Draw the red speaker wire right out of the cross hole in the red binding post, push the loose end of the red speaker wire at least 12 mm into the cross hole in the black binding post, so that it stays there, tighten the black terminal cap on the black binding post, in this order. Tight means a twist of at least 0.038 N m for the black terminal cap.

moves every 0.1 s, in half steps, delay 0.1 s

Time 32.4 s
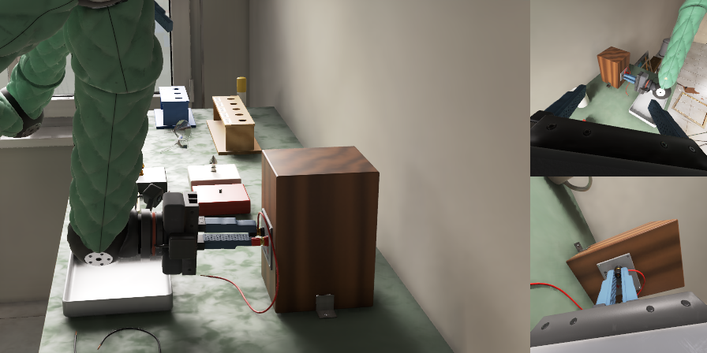C518 R498611529599505515507401486011e459506447 L451551592561546436422521441110e362608703

R495498502587502515500
R496496500611504518500e548624384
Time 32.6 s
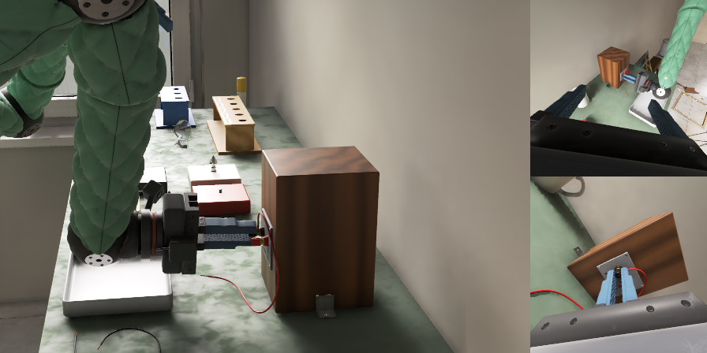C518 R498611529599505516511409460011e463515437 L451551592561546436422521441110e362608703

R496496500615506520500
R496494500613506519500
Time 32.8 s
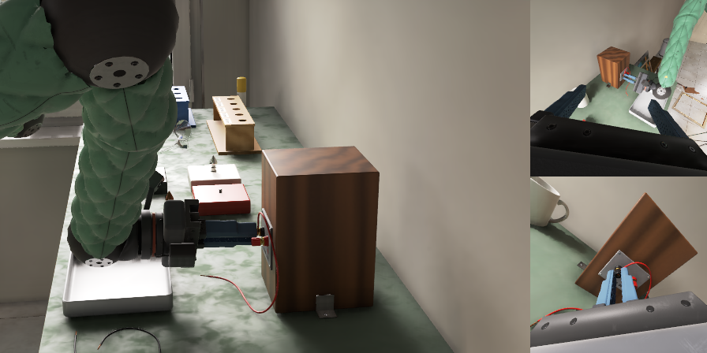C518 R498611529599505516515426434011e465521431 L451551592561546436422521441110e362608703

R496494500615506520500e526640413
R496494500614506517500
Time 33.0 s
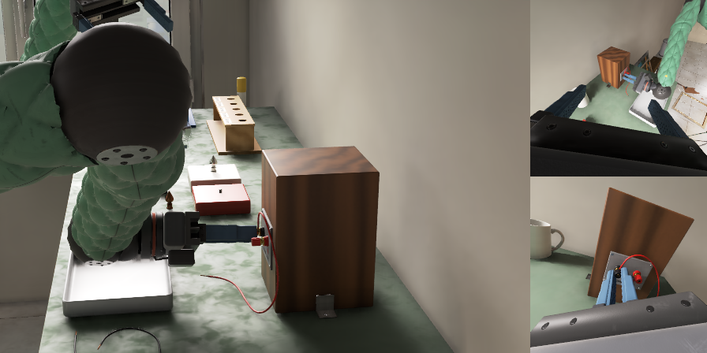C518 R498611529599506516517469406011e470542416 L451551592561546436422521441110e362608704

R496492500612506516500e512634438
R496492499612506516500e504632446
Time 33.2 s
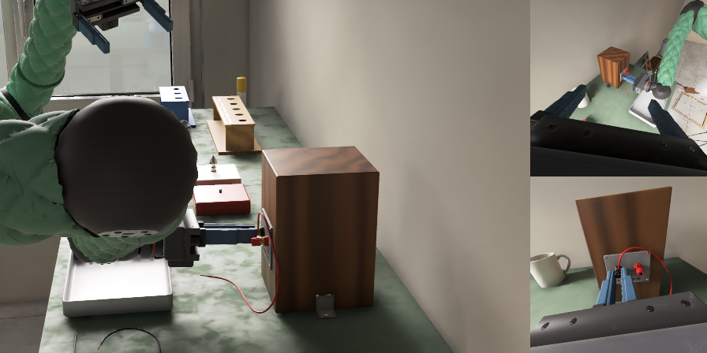C518 R498611530599506516515509402011e471556409 L451551592561546436422521441110e362608704

R497492497612506516500e499626454
R497492497612508516500e496628462
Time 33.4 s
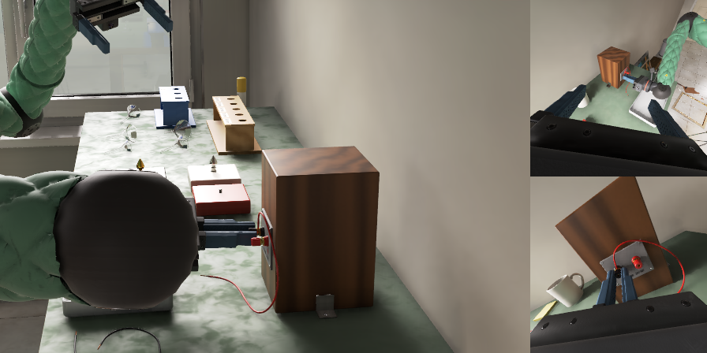C518 R498611530598506517512547413011e471568404 L451551592561546436422521441110e362608704

R498494495611508518500e490626470
R496494494613508519500
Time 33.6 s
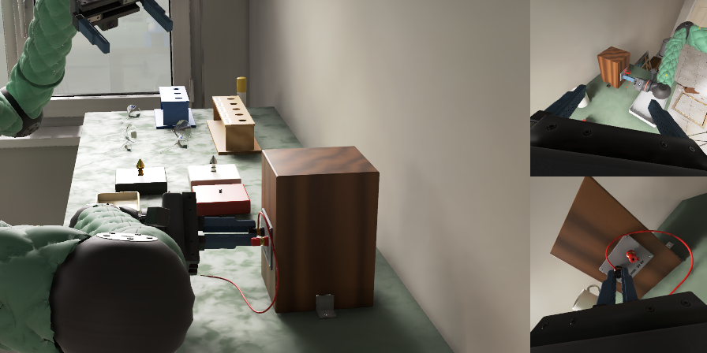C518 R498611530598506517506578438011e470581401 L451551592561546436422521441110e362608704

R496496494613508519500e483620483
R496496494616508518500
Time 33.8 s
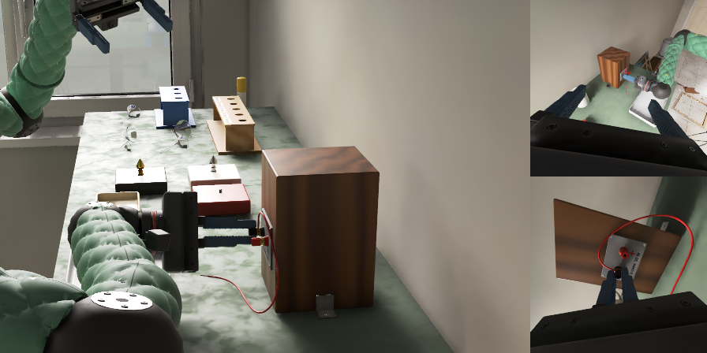C518 R498611530598506517499596473011e468593398 L451551592561546436422521441110e362608704

R495498496607508518500e481608495
R496498499570504513500
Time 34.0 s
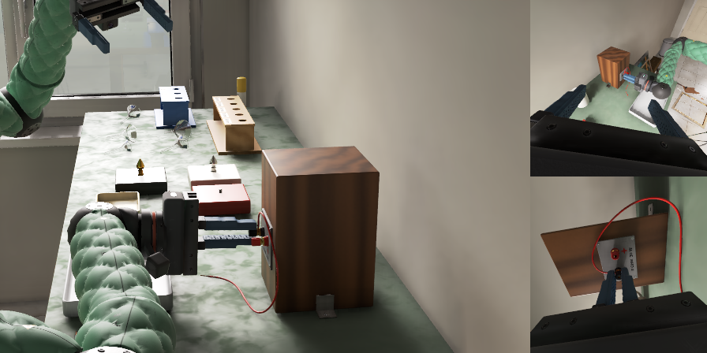C518 R499611529599505516493599510011e466604397 L451551592561546436422521441110e362608703

R496498499530502505500
hold
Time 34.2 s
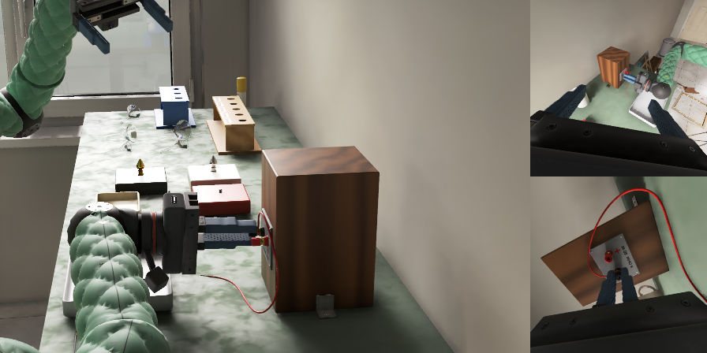C518 R498611529599505516491597523011e465607397 L451551592561546436422521441110e362608703

hold
R496496499500500500513
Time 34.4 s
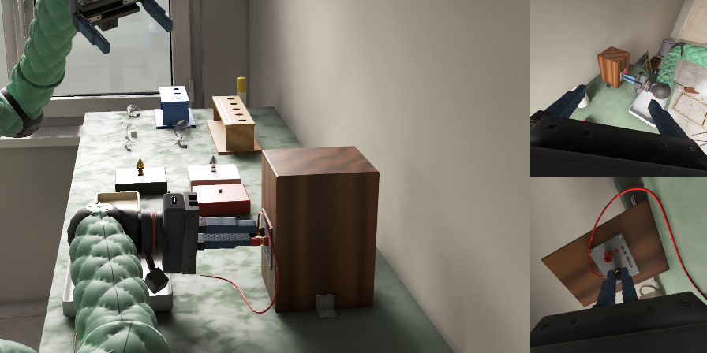C518 R498611529599505516492597523011e465607397 L451551592561546436422521441110e362608703

hold
R496498499
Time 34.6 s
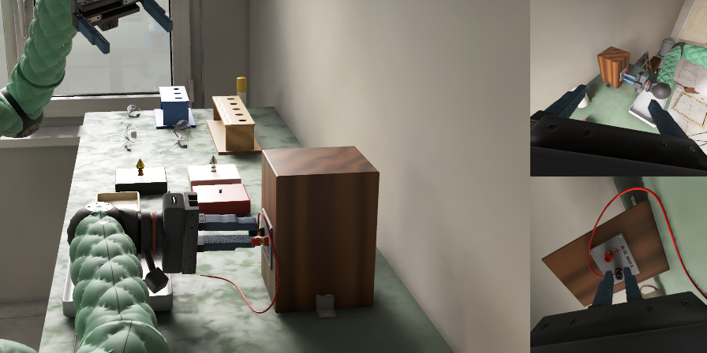C518 R498611529599505516492597523024e465607397 L451551592561546436422521441110e362608703

hold
R498498499500500500510
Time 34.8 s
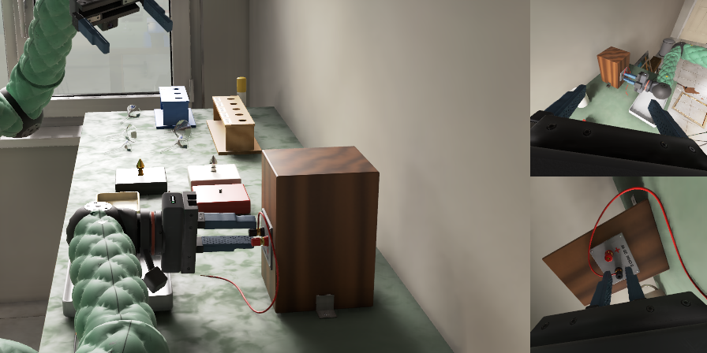C518 R498611529599505516492597523024e465608397 L451551592561546436422521441110e362608703

R494498498
R486498497499500502500
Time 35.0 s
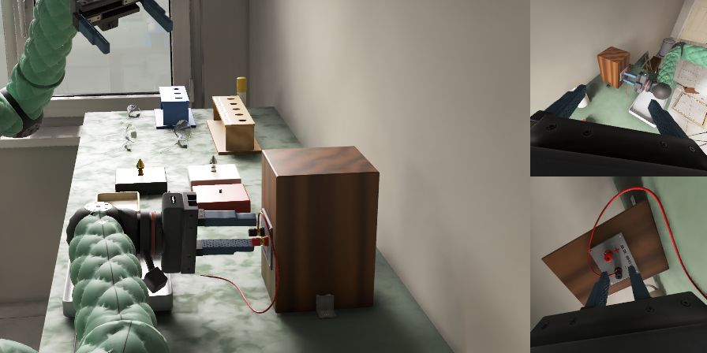C518 R498611529599505516492597523034e465608397 L451551592561546436422521441110e362608703

R476496495497498501500
R468492494495496502500
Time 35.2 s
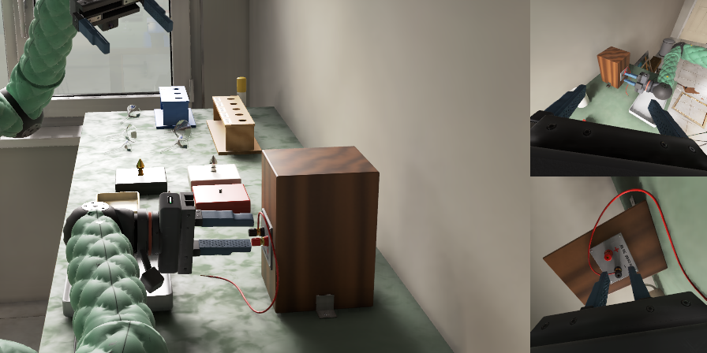C518 R496611529598506516491597522034e465608397 L451551592561546436422521441110e362608703

R459488490490492505500
R455484489483490506500e498470484
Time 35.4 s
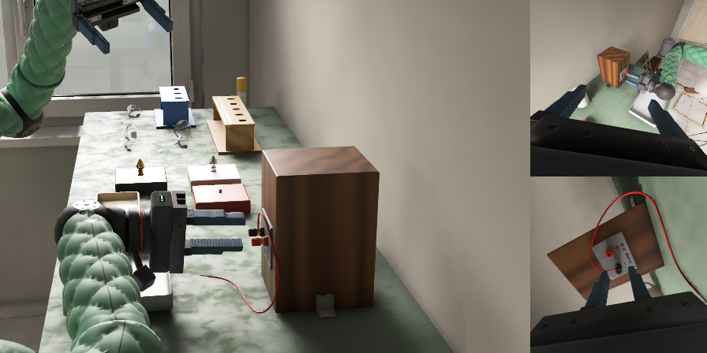C518 R492610528598508519489598518034e464607395 L451551592561546436422521441110e362608703

R456480491478486506500
R462478493476486508500
